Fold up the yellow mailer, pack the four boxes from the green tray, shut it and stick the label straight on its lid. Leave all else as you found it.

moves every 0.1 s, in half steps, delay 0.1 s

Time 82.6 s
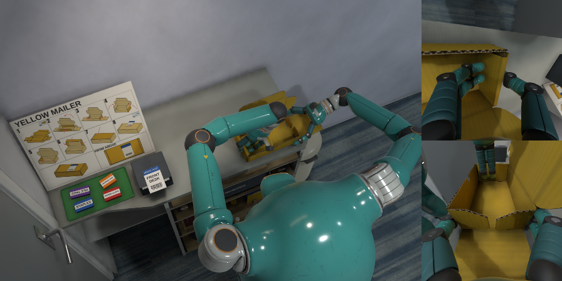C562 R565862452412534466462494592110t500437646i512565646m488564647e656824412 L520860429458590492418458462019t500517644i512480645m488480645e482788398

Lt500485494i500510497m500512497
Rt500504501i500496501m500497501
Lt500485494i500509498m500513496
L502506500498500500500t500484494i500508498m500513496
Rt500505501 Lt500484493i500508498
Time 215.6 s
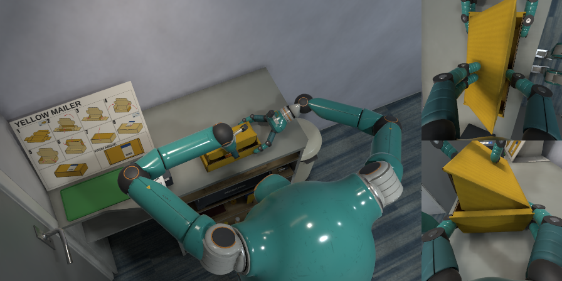C562 R527861444414540468465499593104t500440646i512561647m488561647e639825424 L506848428512593534544526414047t500533646i512473646m488466646e434788372

Lt500494499i500500499m500506500
Lt500492499i500501500m500507500
L497508503497500497500t500492498
L500508500487502494500i500501500
L503510497475506490500
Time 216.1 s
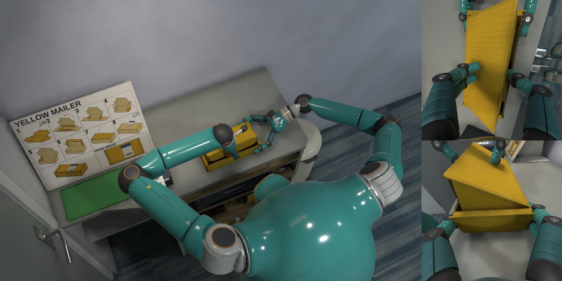C562 R527861444414540468465499593104t500440646i512561647m488561647e639825424 L506848428513594532543523413047t500533646i512473646m488465646e434788372

L504512495470508486500
L505514497470508486500
L507516498470508486500
L509516495470508486500t500492499i500501500m500511500
L511518493470508486500m500511499
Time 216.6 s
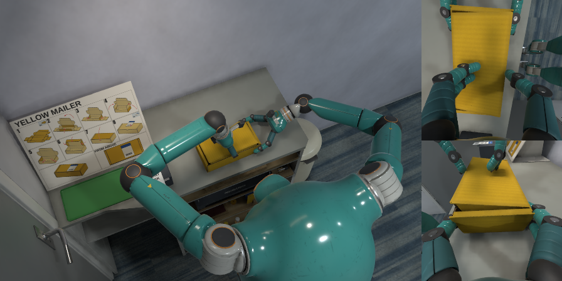C562 R527861444414540468464499593105t500439646i512561647m488561647e639825424 L508850426525597505537495407039t500527645i512473646m488468646e436789374

L506522492472508487500t500504501i500496501m500504501
L503512497482504490500i500496501
hold
R499500502 Lm500497503
Lm500497503
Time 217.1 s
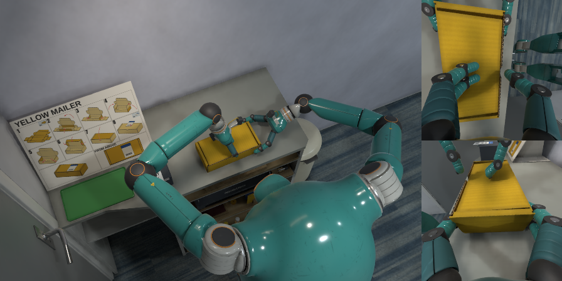C562 R527861444414540468464499593105t500439646i512561647m488561647e639825424 L508850425530595496535485407044t500531646i512470647m488471645e438792375

R500500500 L500500500500500500500m500497503
Lm500496503
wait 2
Lm500495502
L500506503
L502512501497500497500
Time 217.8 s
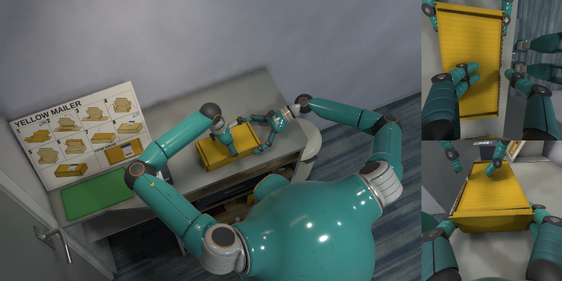C562 R528861444414540468464499593105t500439646i512561647m488561647e639825424 L508850425529595496535485407044t500532646i512470647m488472647e438791375

L504518498494500498500m500494501
L503520497m500493501
hold
Lm500492503
hold
Rt500521502i500481502m500483502 L503516497m500491503
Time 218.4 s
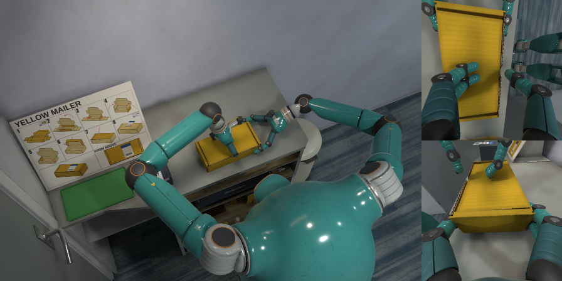C562 R528861444414540468464499593105t500439646i512561647m488562647e639825424 L508850426529595495535485408044t500532646i512470647m488472645e438792376

Rt500507501i500494501m500494501
Rt500499500i500501500m500501500 Lm500490504
Rt500498500i500502500m500502500
Rt500497500i500503500m500503500 Lm500489504
Rt500496500i500503500m500503500
R500500503t500490500i500510500m500509500 Lm500488504
Rt500491500i500510500m500507500
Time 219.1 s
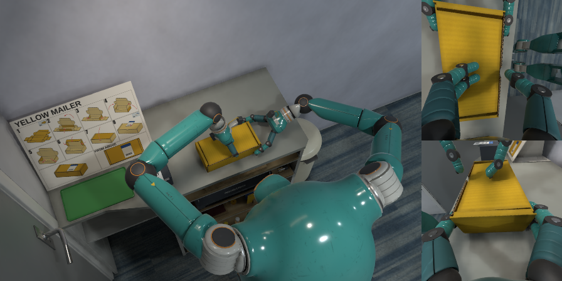C562 R528861444415540468464499593125t500430646i512572646m488571646e639825424 L508850426529595495535485408044t500532646i512470647m488471646e438792376

Ri500506500 Lm500488504
Ri500500501 Lm500487504
Ri500498501
hold
Lm500486504
R502500501i500499500 Lm500486503
hold
Lm500485503
R505498504
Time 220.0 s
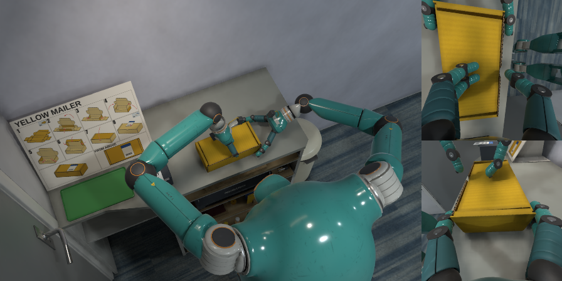C562 R528861444414540468464499593126t500426646i512573647m488573646e639825424 L508850425529596495535485408044t500532646i512470647m488471646e438791376

R522490511 Lm500485503
R540482518t500504500i500496500m500495501
R545476521506492502500t500512500i500488500m500487501 Lm500484503
R539476519513484506500 L501514498
R521482515519478508500t500509499i500489499m500489499 L496494499498502496500m500484503
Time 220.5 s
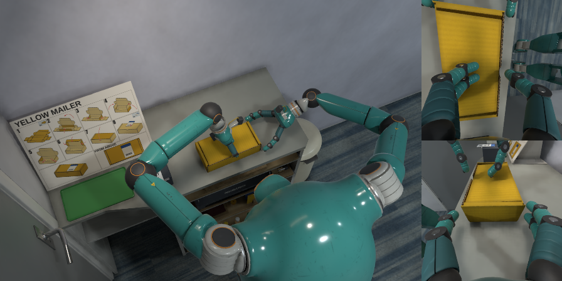C562 R537856447416541465459494591110t500436646i512563647m488562647e644822423 L508850425529595495535485408045t500532646i512470647m488470647e438791376

R508486509522474508500t500507499i500489499m500490499 L487470500502504494500t500496500i500505500m500497502
R499486507522472508500t500506500i500489500m500490500 L474456497510508490500t500489500i500511500m500513499
R497488503522472508500t500506500i500487500m500488500 L467458486521512487500t500495499i500504499m500512497
R499492502524472509500t500507500i500487500m500488500 L464474478527514483500t500487496i500510497m500517495
R499492502524474509500t500508500i500488500m500488500 L465486476527516483500t500496500i500504500m500507499
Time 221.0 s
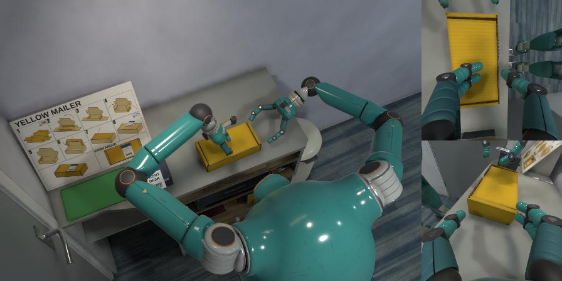C562 R538852449423543452438470572080t500447646i512544646m488544647e638821427 L501841422539592507525497403024t500520644i512479645m488478645e429789365

R499492504522474508500t500508500i500488500m500488500 L465494476527516483500
R499492504522472508500t500509500i500488500m500488500 L467496478528516482500t500503502i500498501m500498501
R497490503522472508500t500509500i500488500m500488500e475484518 L465498476530516483500t500492497i500506498m500506498
R499490504522474508500t500509500i500488500m500488500 L465498476530516483500t500499500i500501500m500501500
R500492503524474509500t500511500i500488500m500488500 L465496476528516485500t500496499i500504499m500504499
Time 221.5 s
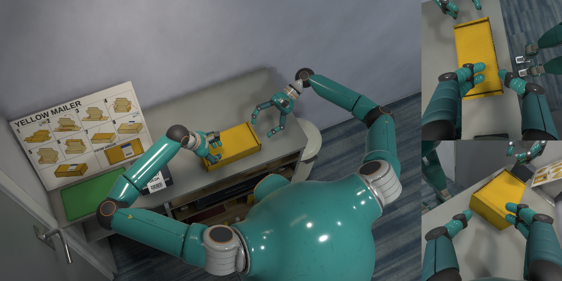C562 R538849450432548445427453549052t500459646i512528647m488528647e631818431 L493839416554581522512519403017t500516644i512483645m488482645e418793343

R499492502524472509500t500512500i500488500m500488500 L467496478527516483500t500504502i500498501m500499501
R499490504522472508500t500512500i500495500m500495500 L468498476530516483500
R499490504522472508500t500512500i500495500m500494500 L466500475530516483500e489504426
R499490502522472508500t500513500i500496500 L464498475530514486500
R499490502525474508500t500502499i500498499m500497499 L464498475531512487500
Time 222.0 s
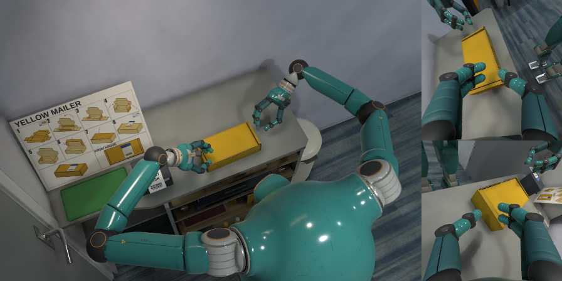C562 R538846450444556439423438514021t500479646i512516647m488516647e625815434 L484837409569563535503546411021t500520646i512481646m488481646e414794322

R499492504524474509500t500509496i500490497m500490497 L463502472533512488500
R499490504522472508500t500503500i500499500m500499500 L461502468535510490500
R499488502522472508500t500510497i500495498m500494498 L461502465535506492500
R499488502524474509500t500516494i500490496m500490496 L460502464535504495500
R500490503524474509500t500499501i500501501m500502501 L461504462535500498500
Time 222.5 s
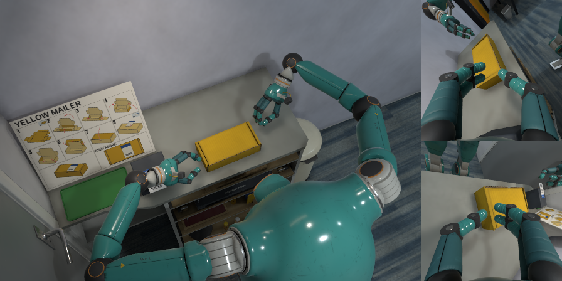C562 R538843451453565440428433484003t500489642i512509644m488509644e620811437 L475837402576546546502569428021t500520646i512481646m488481646e415797302

R499490502522472508500t500501500i500499500m500499500 L461506460537496499500
R497490500523474506500t500492504i500508503m500508503 L462508458537492502500e531546412
R494488501526476506500 L462508458536490504500e541562412
R492484501529478503500 L462508458533488504500e552572418
R486482499530482499500t500498501 L461508460533488504500
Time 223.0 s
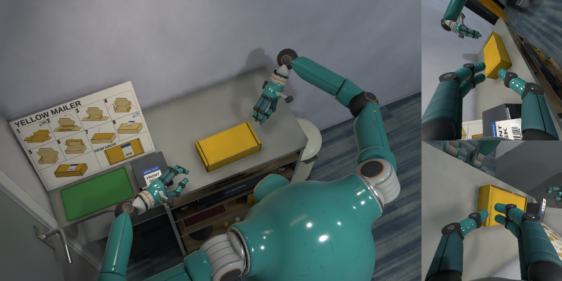C562 R536840451464578448440438450013t500484645i512514646m488514646e617807439 L463838390570527566505591458021t500520646i512481646m488481646e425810280

R478480495532490493500 L458510460533486504500
R471482491531502487500e490464510 L455514460532486506500
R466482490528512485500 L451516462532482506500
R465484492522520482500 L447518464529480506500
R465488489518524481500 L439524467525476508500e565550468
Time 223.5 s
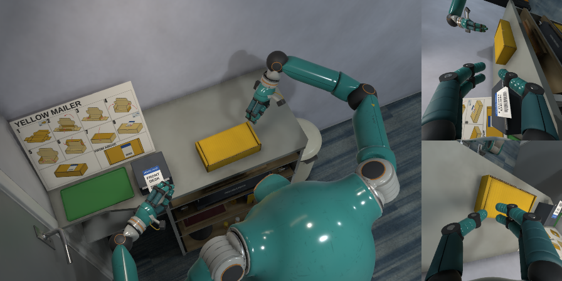C562 R528835450473592472428461442014t500484645i512515646m488514646e613798441 L449841380556509582504599487021t500520646i512481646m488481646e443827265

R465488489517526483500 L435526472522474508500e558542478
R465488489517528483500 L444524477518476507500e550538487
R466488490515528482500 L454520483512480505500e538528492
R466490490515528482500 L474512491506488502500e521516497
R468488492516526484500 Le507504498
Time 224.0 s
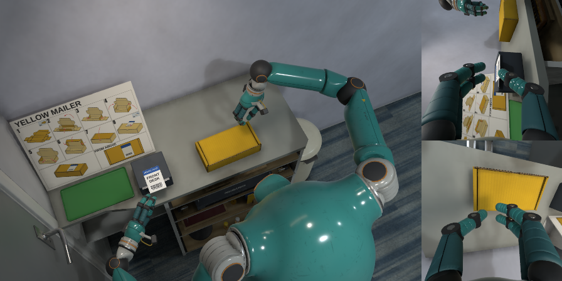C562 R519832447484598492411482459014t500484645i512515646m488514646e601790442 L437846376541501591500600499021t500520646i512481646m488481646e455836261

R481496495509516489500 L500502500
hold
L502502501500500500500
L502500501
L500502503
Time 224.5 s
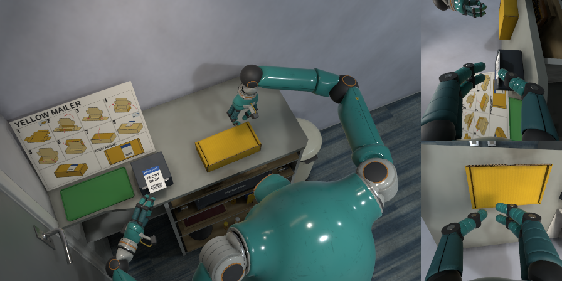C562 R518832447487599495408486462014t500484645i512515646m488514646e597789442 L437846376541501591500600499021t500520646i512481646m488481646e455836261

L504512511
L508524522
L511524527
L513520529
L511510527
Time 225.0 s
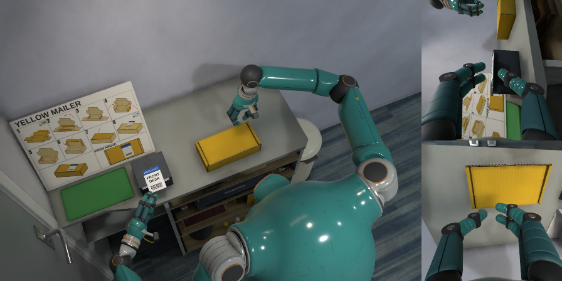C562 R518832447487599495408486462014t500484645i512515646m488514646e597789442 L439850381541500591500600500021t500520646i512481646m488481646e455840266

L511506527e491506514
L511502527e490502512
R500500500500502500500 L511502525e491504514
L507498516
hold
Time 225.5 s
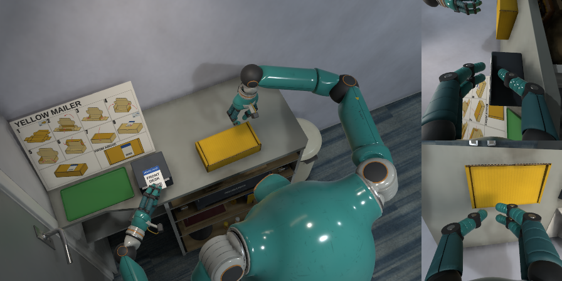C562 R518832447487599495408486463014t500484645i512515646m488514646e597789442 L442851388541501591500600499021t500520646i512481646m488481646e453841269

hold
Lt500496500i500503500m500503500
Lt500495500i500504500m500504500
Lt500495500i500504500m500504500
Lt500495500i500504500m500504500
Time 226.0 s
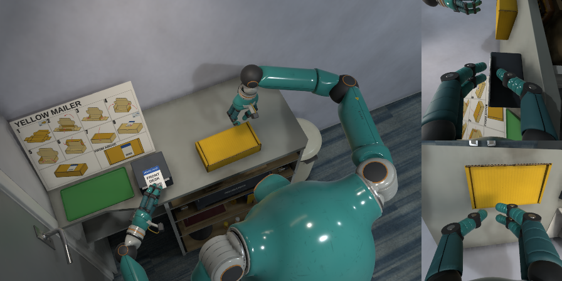C562 R518832447487599495408486463014t500484645i512515646m488514646e597789442 L442851388541501591500600499014t500516646i512485646m488484646e453841269

Lt500495500i500504500m500504500
Lt500495500i500504500m500504500
Lt500495500i500504500m500504500
Lt500495500i500504500m500504500
Lt500495500i500504500m500500501
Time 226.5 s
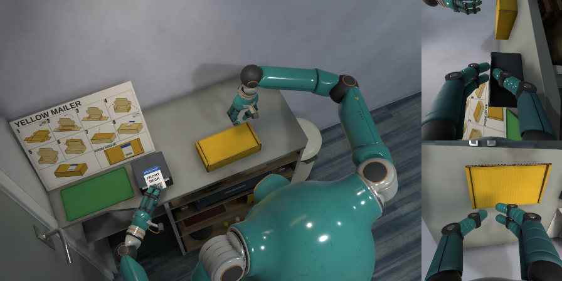C562 R518832447487599495408486463014t500484645i512515646m488514646e597789442 L442851388541500591500600499002t500508646i512490647m488489647e453841269

L500500500t500499500i500501500m500501500
Lt500498499i500502499m500503499
Lt500495496i500505497m500506497
Lt500491495i500508496m500509496
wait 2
L500490497
L500478497
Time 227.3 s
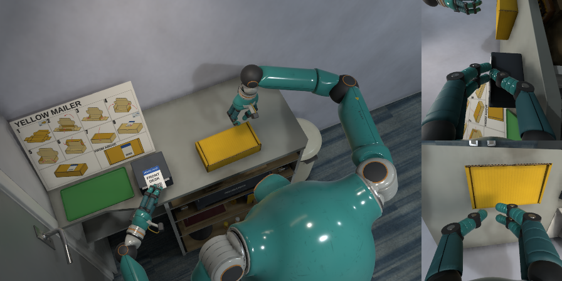C562 R518832447487599495408486463014t500484645i512515646m488514646e597789442 L442850388541501591500600499000t500505644i512491646m488491646e453841269

R500500500 L501472498
L506472499
L517472504
L534474512
L556478523e494492498
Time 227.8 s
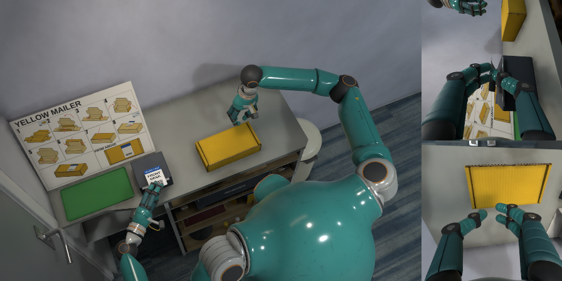C562 R518832447487599495408486463014t500484645i512515646m488514646e597789442 L446843389541501591500600499000t500504644i512491646m488491646e451838267

L574482533e492496504
L582486545e486502517
L585490555e473502532
L585492563500498500500e459498549
L585500570e447494568
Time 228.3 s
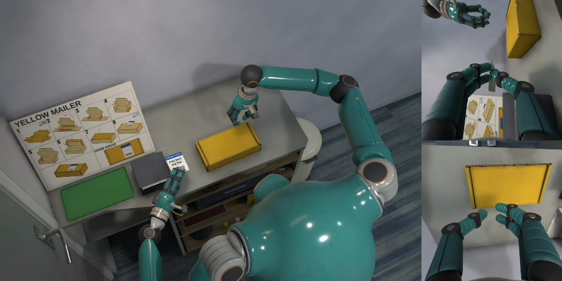C562 R518832447487599495408486463014t500484645i512515646m488514646e597789442 L468839402541500591500600499000t500504644i512491646m488491646e445838274

L585500573500498500500e432484592
L585498573e418466614
L586500571e419454635
L584504567496498499500e438458646
L586504559490498497500e464468644
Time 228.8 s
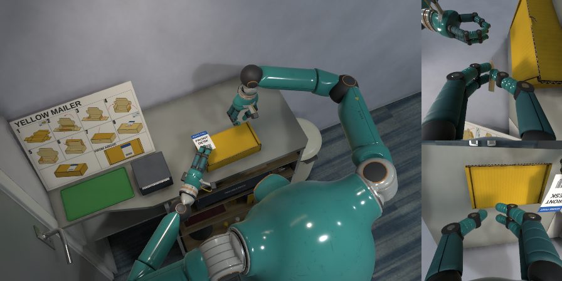C562 R517832447487599495408486463014t500484645i512515646m488514646e597789442 L491839421539500592502600500000t500504644i512491646m488491646e427831305

L587506549483500496500e484478635
L576504537483500496500e500486609
L558506524485500496500e507494579
L532502511491502498500e507496542
L510502503496502499500
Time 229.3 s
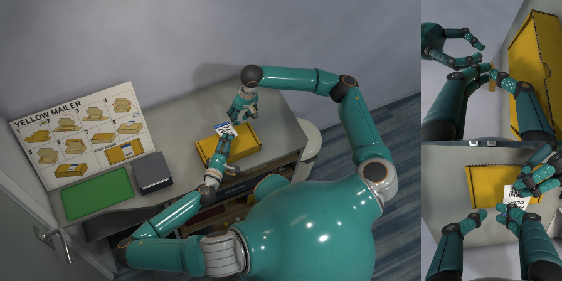C562 R518832447487599495408486463014t500484645i512515646m488514646e597789442 L508841430539510592505599487000t500504644i512491646m488491646e427828330

hold
hold
L501508496487500494500
L502516491473500488500e482460522
L500520490472500490500e481452529
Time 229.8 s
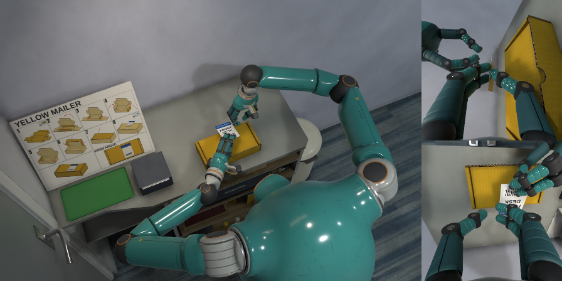C562 R518832447487599495408486463014t500484645i512515646m488514646e597789442 L508843429540517590510597477000t500504644i512491646m488491646e425824332

L499520492478500492500e484456526
L502520494482500493500e491468521
L502518494487500494500e496478515
L504520493488500495500e497482513
L502518494488500495500
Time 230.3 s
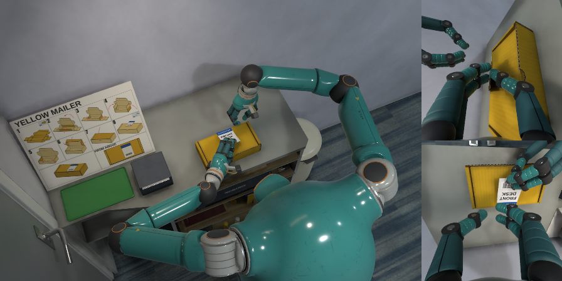C562 R518832447487599495408486463014t500484645i512515646m488514646e597789442 L509848427542529586516591462000t500504644i512491646m488491646e423816337

L500514497491500498500
hold
Lt500495498i500509497
hold
hold
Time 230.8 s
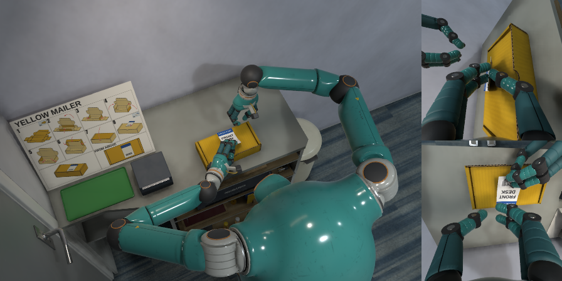C562 R518832447487599495408486463014t500484645i512515646m488514646e597789442 L509849426542532585517589459000t500503644i512491646m488491646e422814339

L498506499
L501506496503498500500e502506501
L502504494504496501500e502504504
L502502494504496501500e503506503
L504498495504496501500e504508498
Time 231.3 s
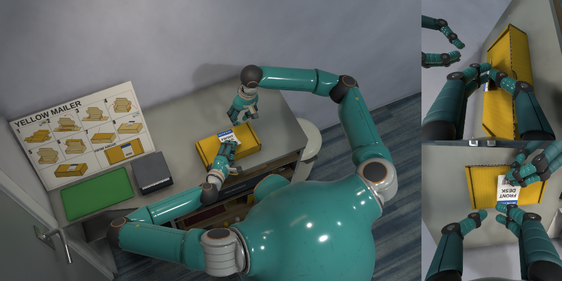C562 R518832447487599495408486463014t500484645i512515646m488514646e597789442 L509849425540531586517590460000t500504644i512491646m488491646e422814340

L504498495504496501500e504510498
L503498497
hold
hold
hold
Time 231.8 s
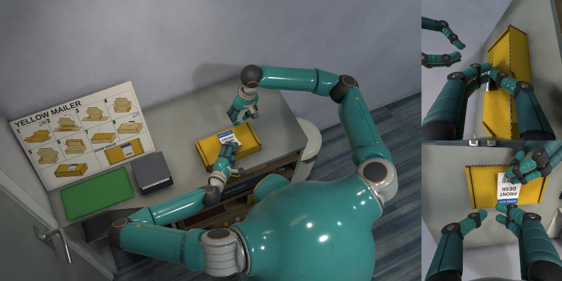C562 R518832447487599495408486463014t500484645i512515646m488514646e597789442 L510849425538529588517591462000t500504645i512492646m488491646e423816340

R487516494
R472530487500500497500
R466538485501500496500
R465536486503502497500
R467536486503502497500
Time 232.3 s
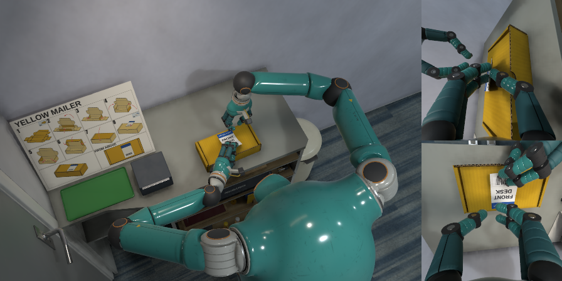C562 R511839444489599495408488464014t500484645i512515646m488514646e590792441 L510849425538529588517591462000t500504645i512492646m488491646e423816340

R469536484
R470534486503500497500
R473532488
R482524493
R494520498500502500500
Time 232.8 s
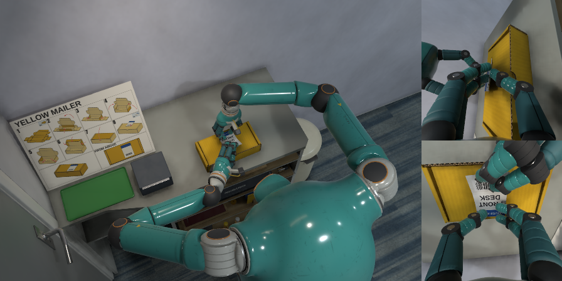C562 R504848441492600497407491464014t500484645i512515646m488514646e582796439 L510849425538529588517591462000t500504645i512492646m488491646e423816340

R500516500
R500516500500500500500
R500516500
R500516500
R500518500
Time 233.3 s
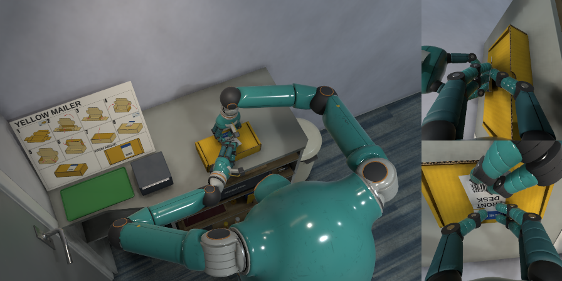C562 R504850441492600497407491464014t500484645i512515646m488514646e582797438 L510849425538529588517591462000t500505645i512492646m488492646e423816340

Rt500500501 Lt500495497i500506497m500504498
Rt500501500i500499500m500499499 L499498502t500498499i500502499m500501499
Rt500504499i500497499m500496499 L499494502t500501500i500499500m500499500
Rt500507498i500494499m500493498 L499492502t500502500i500498500m500498500
Rt500508497i500493498m500493498 L500494500t500503500i500497500m500496500
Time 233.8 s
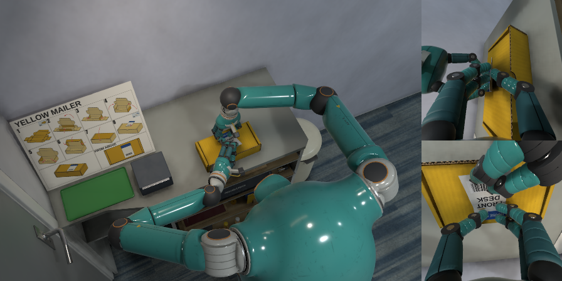C562 R504851441492600497407491465005t500489643i512512645m488510645e582797438 L510848425538529588517591462000t500507645i512490646m488491646e423815340

L502496494t500504500i500496500m500495500
Rt500501501m500499500 L503496490t500509500i500495500m500494501
Rt500498502i500500501m500503501 L506498487t500509500m500496501
Rt500496503i500502502m500505502 L508498484t500508499i500497500
Rt500494503i500503502m500505502 L510498482500502500500
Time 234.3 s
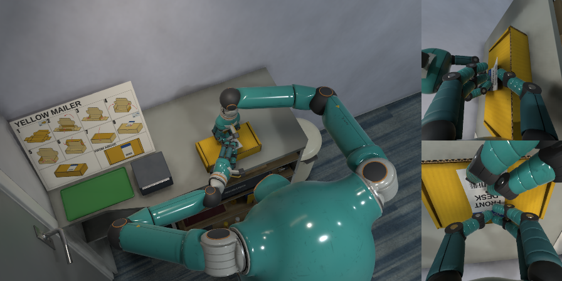C562 R504851441491600497407491464000t500493641i512509645m488507644e582798438 L510848423538529588517591463017t500520646i512485646m488485646e423816339

Ri500503501m500505502 L510498482
Rt500493503i500504501m500505502 L510498482t500499499
Rm500505502 L511498481t500497499
Rt500493503 L509498479t500496499
L508498481t500496499
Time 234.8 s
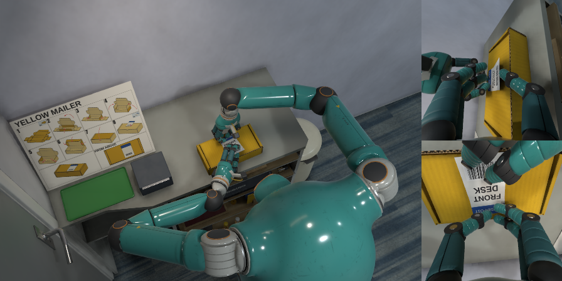C562 R504851441491600497407491464003t500491642i512512645m488511645e582798438 L512847419538529588517591463019t500521646i512484646m488485647e423816338

Ri500502501 L508498481t500496499
Rt500494503 L508498484t500496499
L505500488t500496499
Rt500494503i500502501
L500500500
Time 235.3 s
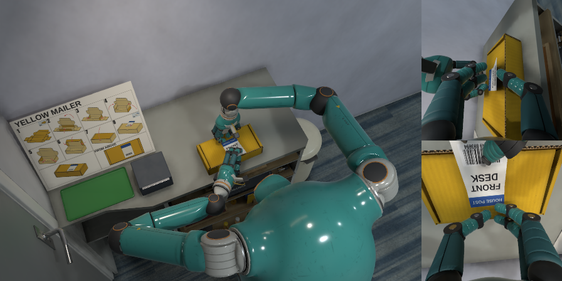C562 R504851441491600497407491464004t500491642i512513645m488511645e582798438 L513847416538529588517591462014t500516645i512484646m488485647e423817337

hold
hold
R503506503
R503502503 Lt500500501
R502496501
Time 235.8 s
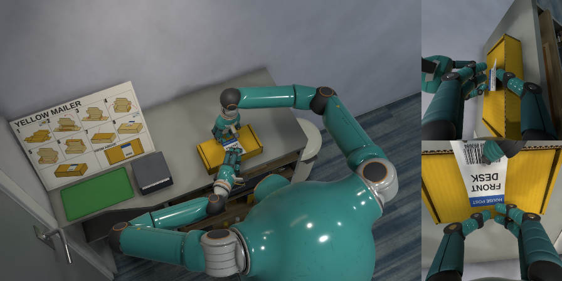C562 R504851441492600497407491464007t500489643i512514646m488513646e582797438 L513847416539529588517591462014t500516645i512484646m488485647e423817337

R503490500m500502501 Lt500501501
R503486497t500495502m500502501 Lt500501500
R504484493t500498501 L499502502t500501500
R506484489 L496502505t500501500
R506484489 L495502509t500501500
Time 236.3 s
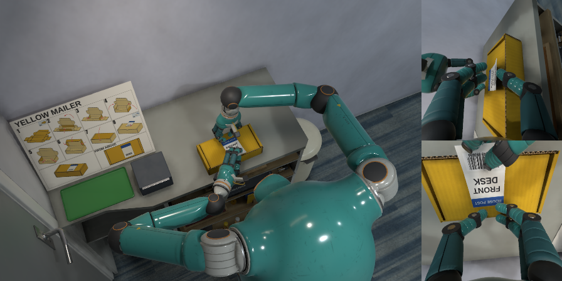C562 R505847439492600497407491464014t500484646i512514646m488515647e583796439 L513847417539529588517591462015t500517646i512484646m488485647e423817337

R504490493 L494502513
L493502512
L493502512
L493502512
L493502512
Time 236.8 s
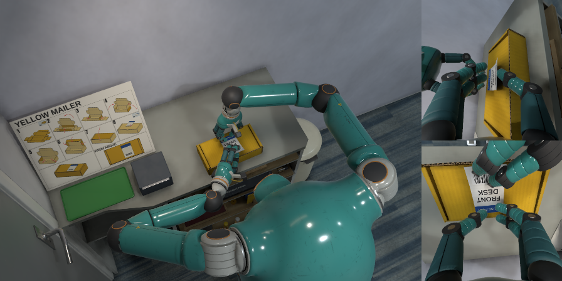C562 R505846439492600497407491464014t500484646i512514646m488515647e583795439 L511847420539529588517591462016t500518646i512484646m488485647e422816338

L494502511
L496500507
hold
hold
hold
R500514503495500493500
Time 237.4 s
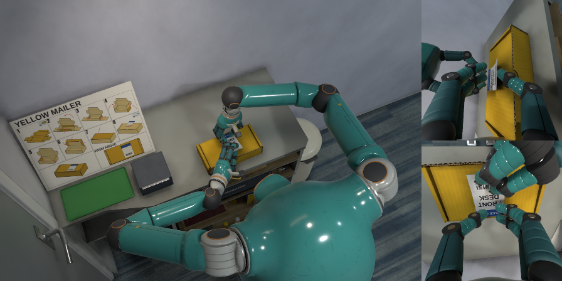C562 R505846439492600497407491464014t500484646i512514646m488515647e583795439 L510847422539529588517591462016t500517646i512484646m488485647e422815338

R498524506489500488500
R497524503492500491500
R499518502e494500498
R502518501 Lt500499500
R502520501
